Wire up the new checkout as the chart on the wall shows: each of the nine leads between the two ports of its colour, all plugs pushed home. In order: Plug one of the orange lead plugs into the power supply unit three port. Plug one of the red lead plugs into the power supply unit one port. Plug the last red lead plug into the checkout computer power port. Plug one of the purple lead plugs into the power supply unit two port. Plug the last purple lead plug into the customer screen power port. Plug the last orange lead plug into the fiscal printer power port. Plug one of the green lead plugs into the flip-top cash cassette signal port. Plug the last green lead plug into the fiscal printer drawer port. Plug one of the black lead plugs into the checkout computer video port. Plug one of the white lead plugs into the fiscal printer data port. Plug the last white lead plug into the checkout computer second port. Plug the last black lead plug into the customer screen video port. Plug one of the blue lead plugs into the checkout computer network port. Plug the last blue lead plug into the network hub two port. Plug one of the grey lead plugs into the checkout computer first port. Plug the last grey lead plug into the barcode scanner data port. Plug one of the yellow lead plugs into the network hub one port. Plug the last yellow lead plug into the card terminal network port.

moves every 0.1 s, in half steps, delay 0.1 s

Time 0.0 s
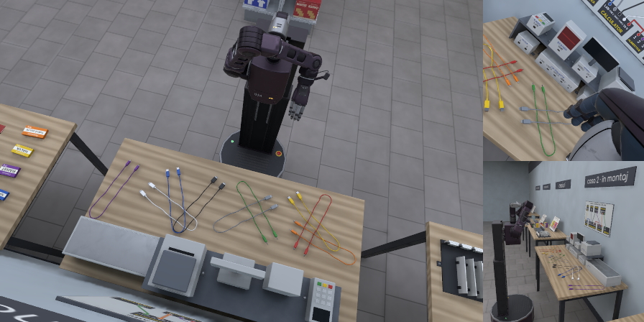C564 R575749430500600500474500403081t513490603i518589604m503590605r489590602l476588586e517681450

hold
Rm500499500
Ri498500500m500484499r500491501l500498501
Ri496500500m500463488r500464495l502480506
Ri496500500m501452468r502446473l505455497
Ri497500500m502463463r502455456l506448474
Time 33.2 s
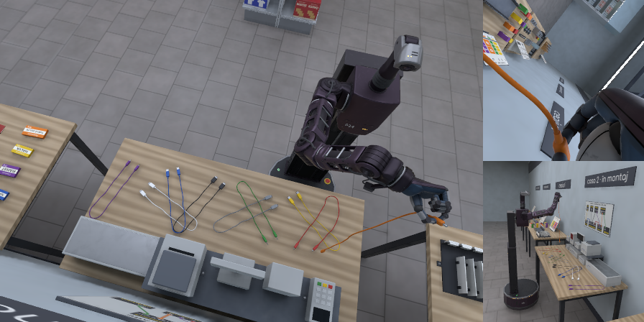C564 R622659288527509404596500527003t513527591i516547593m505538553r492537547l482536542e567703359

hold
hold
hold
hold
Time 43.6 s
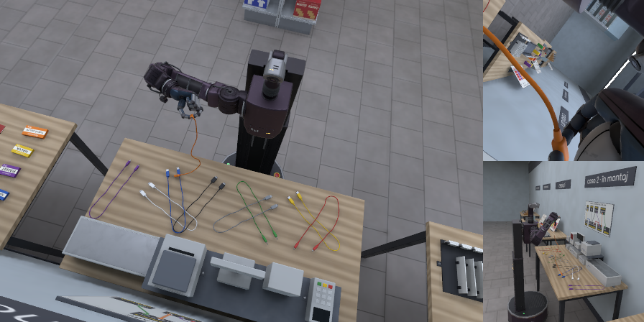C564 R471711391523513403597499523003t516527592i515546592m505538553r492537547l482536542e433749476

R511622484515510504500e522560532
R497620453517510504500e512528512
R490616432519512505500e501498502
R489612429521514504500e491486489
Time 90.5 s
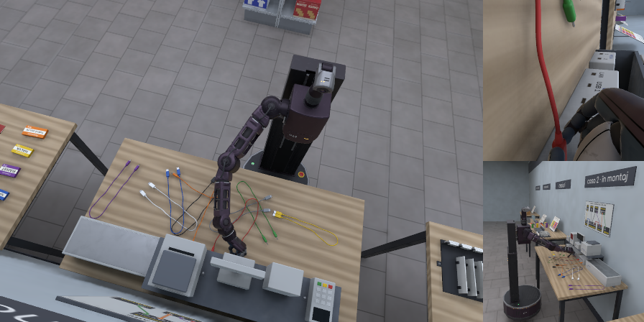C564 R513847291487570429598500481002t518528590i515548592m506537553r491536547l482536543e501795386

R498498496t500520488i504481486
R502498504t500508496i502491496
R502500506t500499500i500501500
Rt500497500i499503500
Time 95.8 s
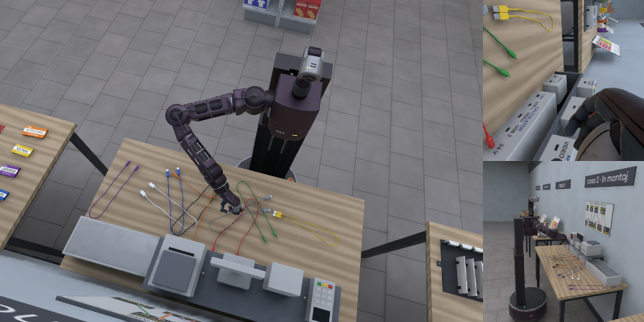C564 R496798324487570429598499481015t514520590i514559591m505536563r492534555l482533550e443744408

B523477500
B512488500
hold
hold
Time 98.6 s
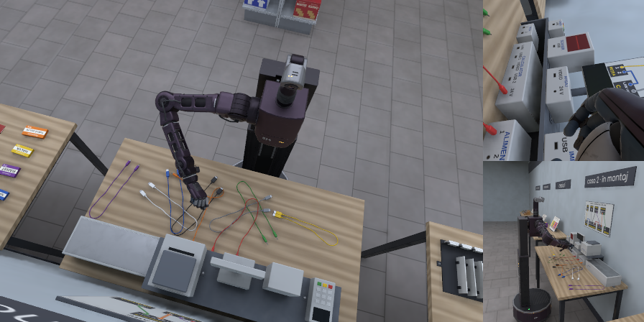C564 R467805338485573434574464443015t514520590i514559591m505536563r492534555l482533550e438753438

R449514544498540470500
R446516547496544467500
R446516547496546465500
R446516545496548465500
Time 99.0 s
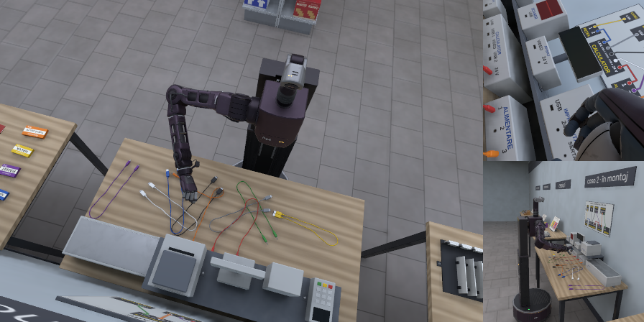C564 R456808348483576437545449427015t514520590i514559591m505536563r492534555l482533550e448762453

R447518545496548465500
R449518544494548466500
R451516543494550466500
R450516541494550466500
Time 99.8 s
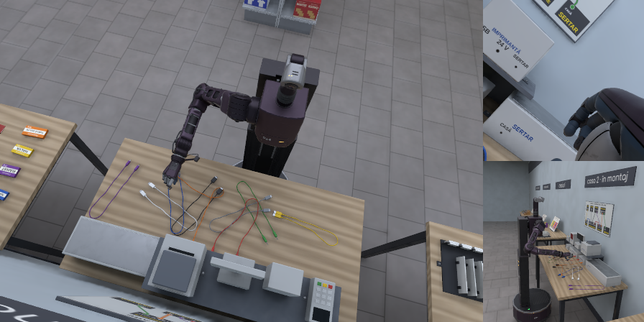C564 R435815366481580444464441428015t514520590i514559591m505536563r492534555l482533550e475780468

R449514539495550469500
R448516542495552469500
R450516541494552470500
R448516542494552470500
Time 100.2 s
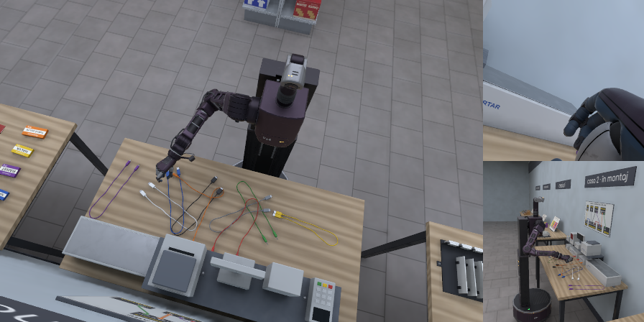C564 R424818375480583447430450449015t514520590i514559591m505536563r492534555l482533550e486789466

R447516543494552470500
R446516545494552470500
R444516546494552472500
R442518547494552472500
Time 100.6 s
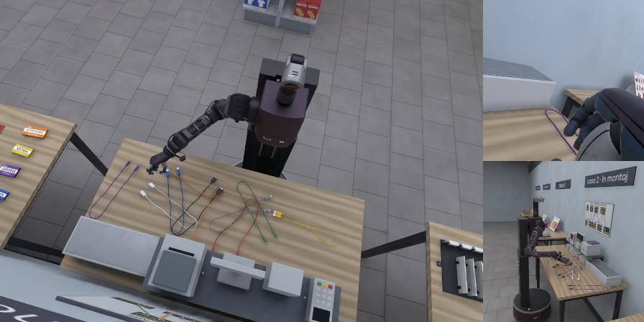C564 R413821384479584451408466481015t514520590i514559591m505536563r492534555l482533550e492798457

R440518548495552474500
R437520551495552474500
R434522555495552474500
R429526557495550474500e458504453
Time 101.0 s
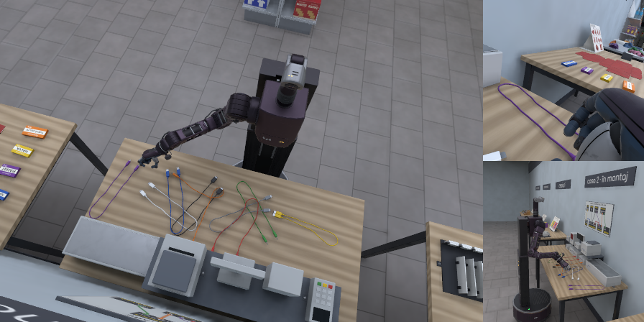C564 R400826395479586454402485516015t514520590i514559591m505536563r492534555l482533550e490802447

R429532557497548477500e453498457
R433538553497542482500
R446540545499530487500
R458538533499518494500
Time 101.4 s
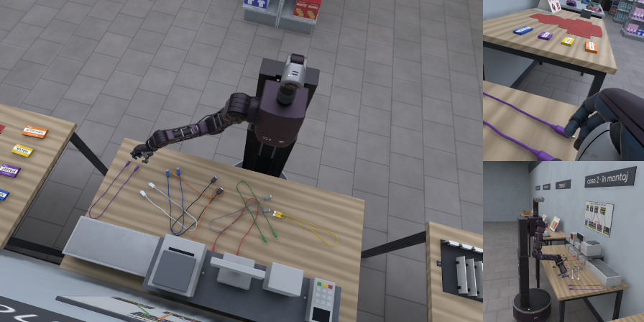C564 R388834406479588457410500543015t514520590i514559591m505536563r492534555l482533550e482802439

R476522519
R491508508502502499500
R498498501
hold
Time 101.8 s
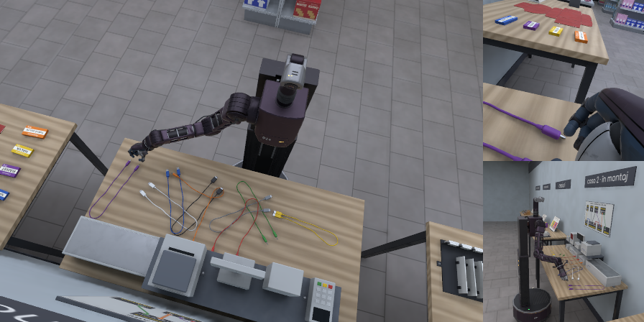C564 R384837409479588458411501546015t514520590i514559591m505536563r492534555l482533550e479801438

hold
hold
hold
R500498496
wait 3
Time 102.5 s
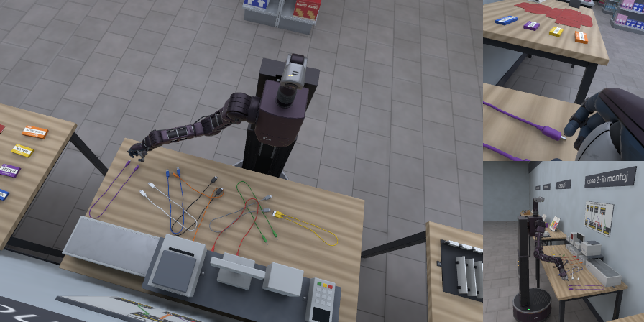C564 R384837408479588458411500546015t514520590i514559591m505536563r492534555l482533550e479801438

R497520488
R491544480500502500500
R488560472500504500500
R488560472499504503500
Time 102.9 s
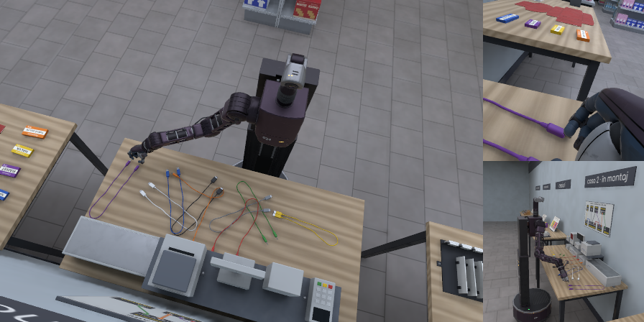C564 R383843406479588458411501546015t514520590i514559591m505536563r492534555l482533550e477801433

R489552474
R493542479
R497522488
R500508496
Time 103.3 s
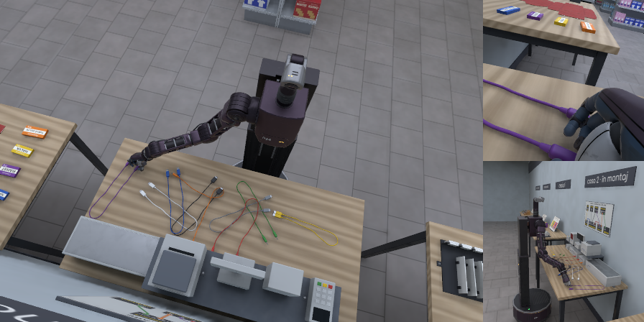C564 R380853401477588458412500548015t514520590i514559591m505536563r492534555l482533550e475801427

hold
hold
Rm501501500
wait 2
R501500502
hold
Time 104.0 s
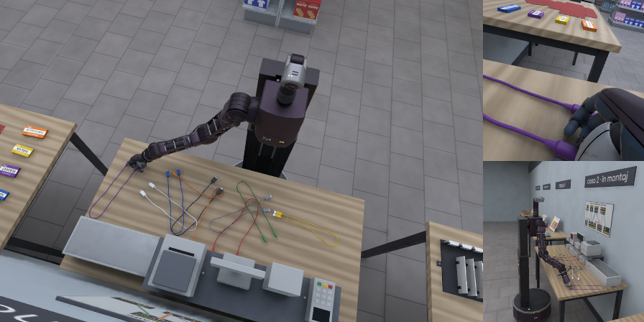C564 R380853401477588458412500548015t514520590i514559591m506537562r492534555l482533550e475801427

hold
Rm499499500
hold
hold
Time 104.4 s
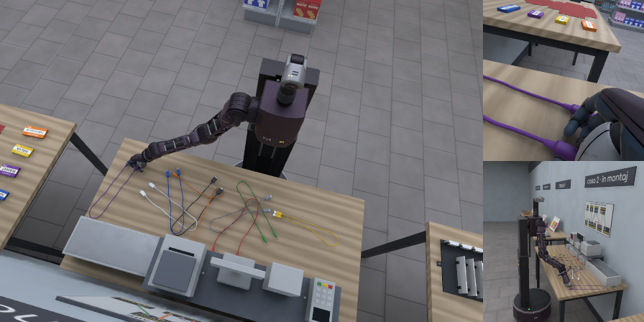C564 R380853401477588458412500548015t514520590i514559591m505537562r492534555l482533550e475801427

hold
Rt500505500i500495500
hold
Ri501495500
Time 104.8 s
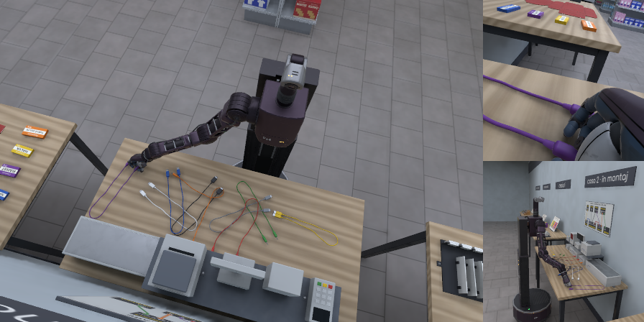C564 R380853401477588458412500548010t514523590i514556592m505536562r492534555l482533550e475801427

Ri501495500
Ri501495500
Rt500499500i500495500
Rt500496500i500495500
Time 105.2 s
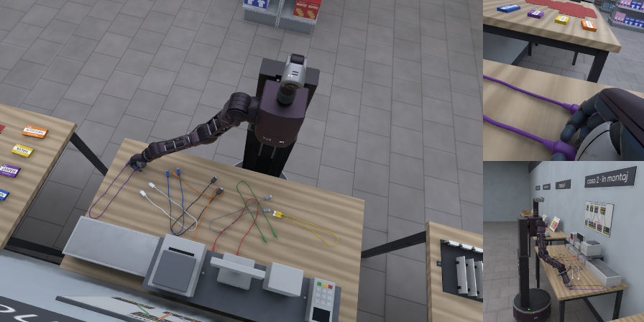C564 R380853401477588458412500548006t514525590i515550592m505536562r492534555l482533550e475801427

Ri500495500
Ri501495500
Ri501495499m500501501
Rt500502500i500498499
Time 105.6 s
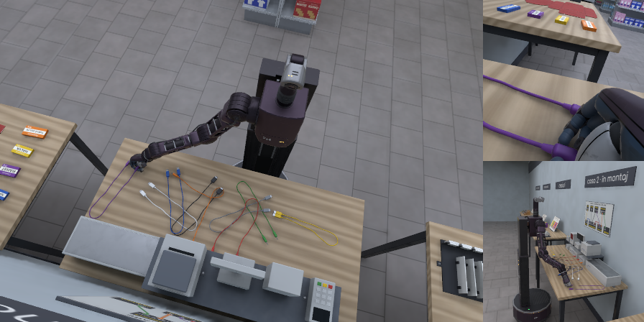C564 R380853401477588458412500548007t514521590i516545592m505536562r492534555l482533550e475801427

Rt501505499i501497498m500501499r500500499l501500499
Rt501506498i501497497m500500497r500500497l501500498
hold
R502498499t500502499i500496498m500500497l500500498
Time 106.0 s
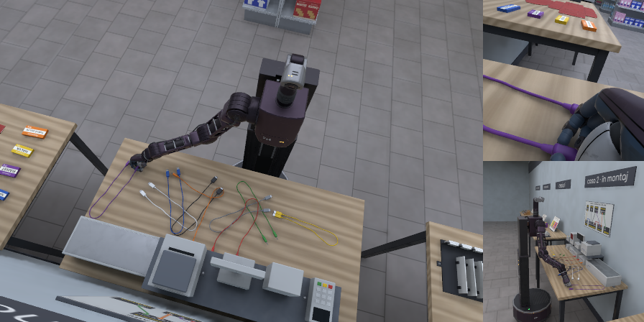C564 R380853401477588458412500548003t515525590i516546591m505537560r492534553l482533548e475801427

Rm500500497r500500498l500500498
R503498501506494498500r500500498
R503498503512482493500m500500498r500500498l500501498
R505498507520470491500
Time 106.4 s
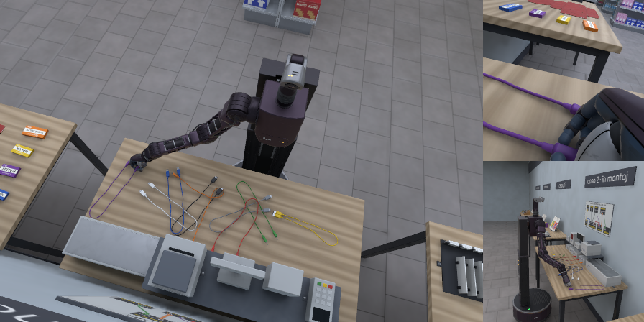C564 R380853402481590460410500543004t515525590i516546592m505537557r492534551l482533546e474800429

R505498511526460491500
R506498513531452491500t499501499r500501499
R504498514535446491500t499502499i501495497
R502498514540442496500t499503499i501494497m500501499r500501499l500500499
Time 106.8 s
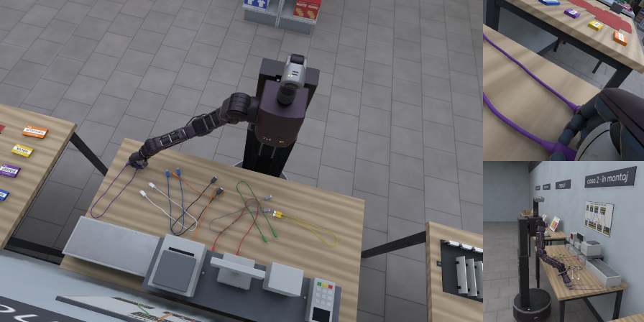C564 R381853404496597476401500513004t515525590i516546592m505537556r492535550l482534545e467794437

R500498515543438499500i501493497m500501498r500501498
R500498515544438505500t499504498i501493496l500501498
R497498514543436510500t500505497i502492495m500500498r500501498
R497498514543436514500t499503498i501494497
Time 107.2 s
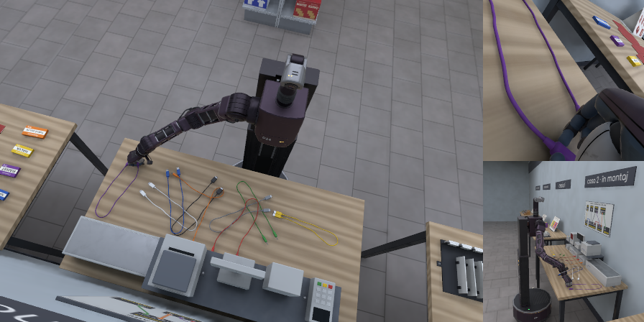C564 R381853409497600506404499471004t515525591i516545592m505538554r492536548l482535543e461787442

R495500513543438519500
R496500511538440523500t499501499i499496498
R494500511535444526500m500500501r500500501l500499501
R494500511532448530500t499503498i501494496
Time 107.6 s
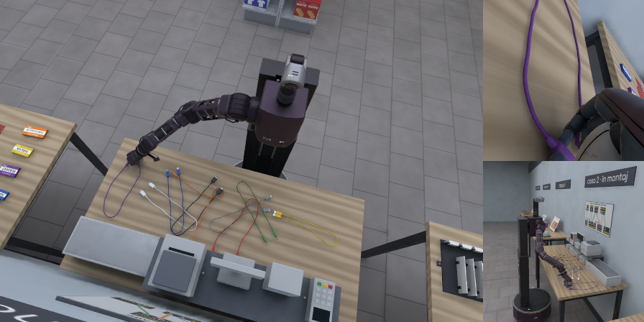C564 R379853412476593528425500434004t515525591i516546592m505537553r492536548l482535543e458782447

R494500507529452531500i501493496
R497500503520464526500t500504498m500500499r500500499l500501499
R501500502511480515500t500505498i502492496
R500500500t500505497
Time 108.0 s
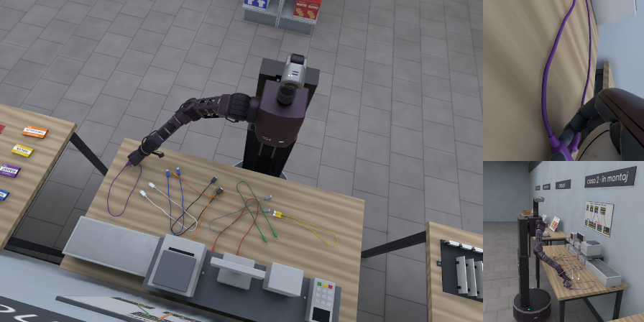C564 R377852413453582532444500417004t515525591i516546592m505537553r492536548l481535543e459782449

Rt499504498i501493496
Rt499505497
Rt500505498i499493496
R502500499501500502500t500503498i501495497
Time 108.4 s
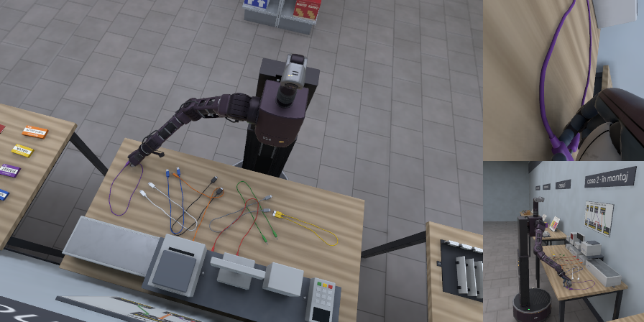C564 R377853413453582532444500417003t513526591i515546592m505537553r492536547l481535543e459782449

R500502500509494511500t500501499i501498499
R499504503515490520500t500498500i501501500
R501504502517492523500t500497500i501502500
R502502499513498520500
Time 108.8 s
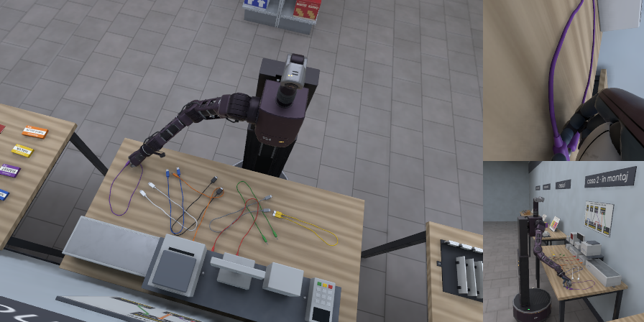C564 R376853414443574535448500414006t514524591i516547592m505537553r492536547l481535543e464787448

Rt500499500
hold
R502502499501500502500
hold
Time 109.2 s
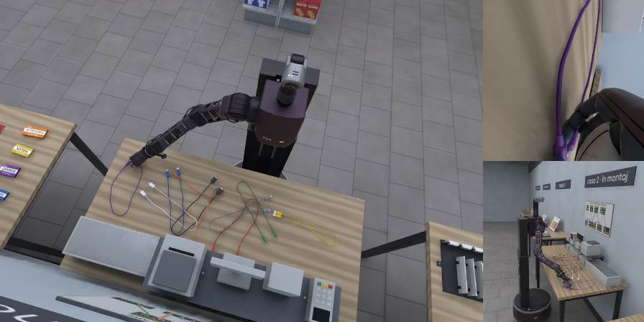C564 R376853414439570537448500414007t514523591i517547591m505537553r492536547l481535543e466790446

hold
Rt501503500m500499505r500499504l501498504
Rt501505500i499496501m500499509r500498508l501497507
Rt501503500
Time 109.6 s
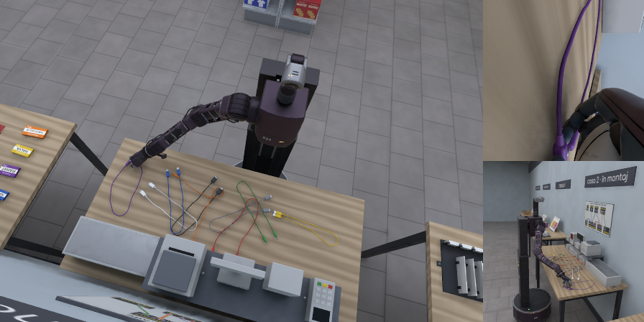C564 R376853414439570537448500414005t514524591i516547591m505536557r492535551l482533546e467790446

Rt501506497i500495497
Rt502516491i503487490m500501499r500500499l500501499
Rt503524484i505481482m500500497l501500498
Rt504524485i505480483
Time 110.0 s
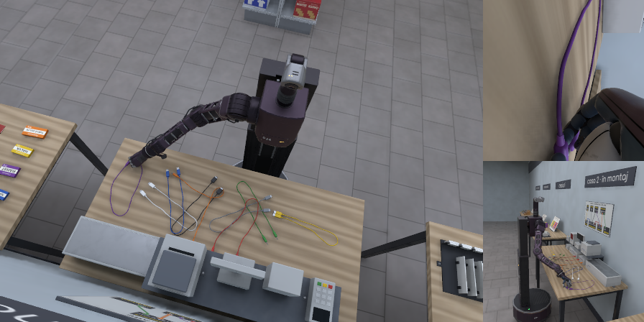C564 R376853414439570537448500414003t514526591i516546591m505537560r492534554l482533548e467790446

R502500499t504526483i505478482m500500497r500500498l501500498
R502498499m500500497r500500498l500500498
R505482491501498502500r500500498
R510458478502494504500m500500497r500500498l500500498
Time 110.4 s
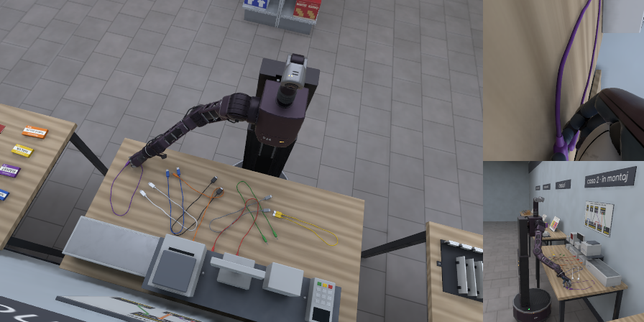C564 R376852414438569537449500414003t514526591i516546592m505536556r492534551l483533546e467790447

R517426464502486506500t504523484i505480483r500500498
R522402456504480509500t503519488i503483487m500500498r500500498l500501498
R526388454505476511500t503518489i503483488m500501498r499500498
R525384457506472513500t503521487i504481486r499501498
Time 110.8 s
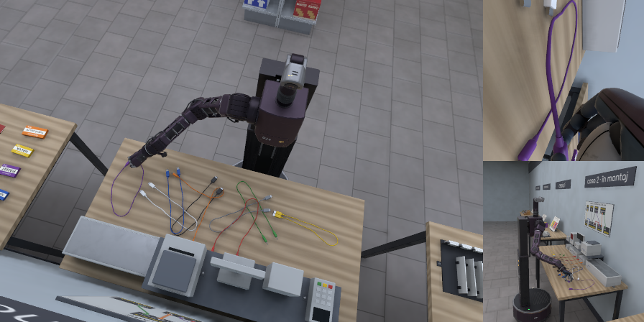C564 R380834406431565531459500409003t513526591i516546592m505537554r492534549l482533544e466784456

R524380464506470515500t504523484i504480483l500501499
R521378469505470515500t505525482i505478480
R520374476504470514500r500501499
R518374481502470514500l500501499e488428542
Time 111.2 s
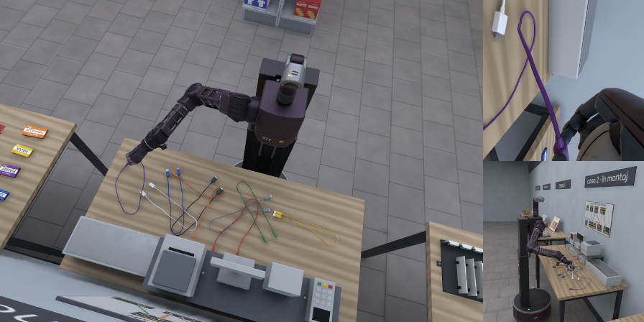C564 R384810399420557518479500402003t512526591i516546592m505537553r491535548l482534543e462770467

R518374486503470516500r500501499e500448535
R515374489501472517500e508462529
R513372490500470515500e507462525
R513374490500470515500e505464522
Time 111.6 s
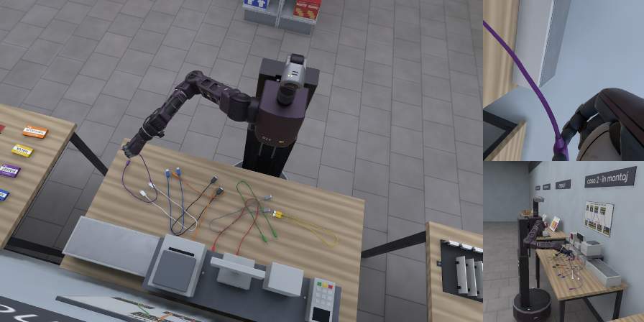C564 R387784397412548501499500400003t512527591i516546592m505537553r491536547l482535542e463760473

R513372490498470516500e501464517
R513372490498472516500e500478511
R513372490498472516500e495496498
R515374489496470517500e488520481
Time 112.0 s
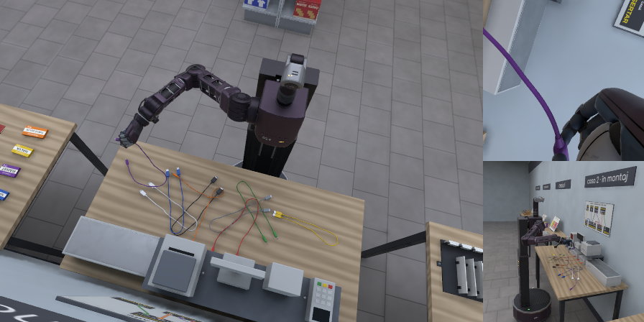C564 R389759395409538483519500402003t512527591i516546592m505537553r491536547l482535542e463756475

R518376486496470515500e474534461
R523378482495470513500e459538441
R540394467496468511500e450528430
R561416450497468508500e455510441
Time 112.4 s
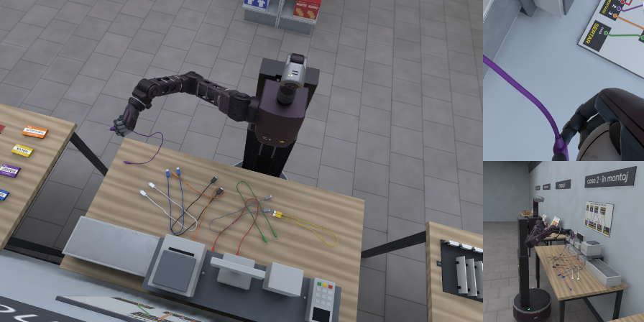C564 R394735391412530462539499408003t513527591i516546592m505537553r491536547l482535542e456762465

R581454435500468504500
R592492425502468499500
R596520424503468497500
R596534424504468494500
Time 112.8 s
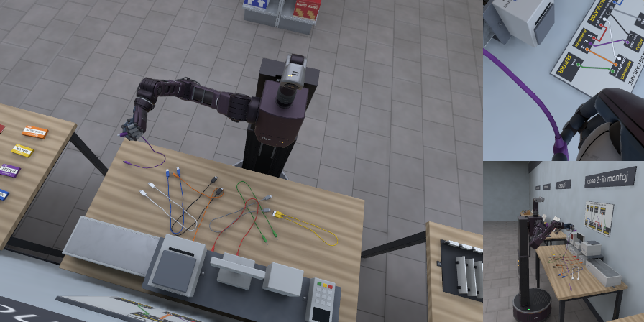C564 R411730377422529444558500419003t513527591i516546592m505537553r491536547l482535542e452762460

R592544425504468494500e498502494
R592554425506466493500e496498495
R586566428506470493500
R582576432508474492500
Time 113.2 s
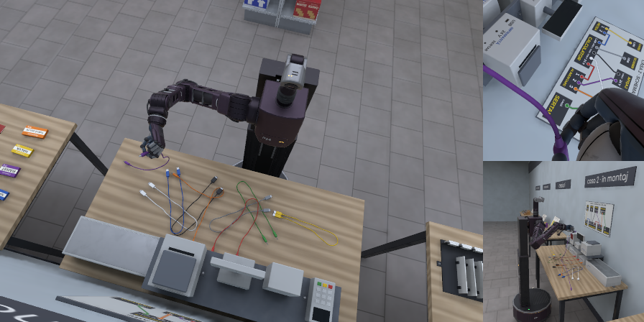C564 R429741362437534430574501433003t513527591i516546592m505537553r491536547l482535542e451762459

R577584436509478492500
R574594440512480488500
R569600444512482488500
R566604445513482490500
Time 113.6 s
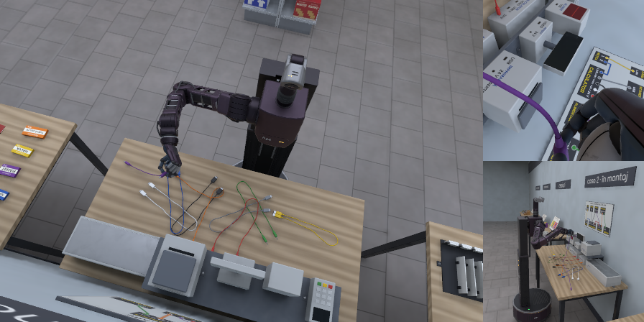C564 R444758350449543425583500444003t513527591i516546592m505537553r491536547l482535542e449762456

R564604446514482492500e473478468
R566604445516482491500
R565606448516484491500
R563608449514484492500
